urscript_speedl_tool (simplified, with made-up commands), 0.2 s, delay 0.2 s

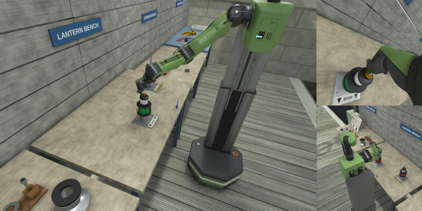R -69 578 894, 6 100 5, -63 0 77, 0, tips 29 68 107, 17 49 122, 6 46 62, -10 43 55. Base. Camera 778, 3 59 80, 100 -5 0

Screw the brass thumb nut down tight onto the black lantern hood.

speedl(in_tool([-0.009, -0.008, -0.006, -0.01, 0.01, 0.00]), a=5)
rq_move(255)
set_thumb([-0.006, -0.066, 0.026])
set_index([-0.023, 0.081, 0.041])
set_middle([0.000, 0.004, -0.005])
set_ring([0.000, 0.002, -0.005])
set_base([0.000, 0.000, 0.00])
